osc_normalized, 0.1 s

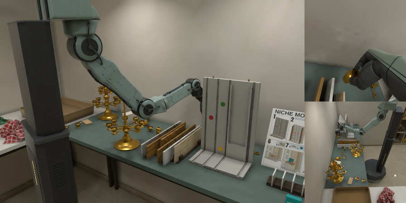R 808 -47 947, 3 -2 -100, 97 -22 3, 9, tips 20 37 148, 21 77 150, 8 54 76, -13 52 68. Base. Camera -308 -956 1484, 58 76 -29, 79 -61 -3

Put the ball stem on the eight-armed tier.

[-0.039, -0.005, 0.085, -0.037, -0.110, 0.006, 1.00, 0.000, 0.000, 0.000, 0.000, 0.000, 0.000, 0.000, 0.000, 0.000, 0.000, 0.000, 0.000, 0.000, 0.000, 0.000]
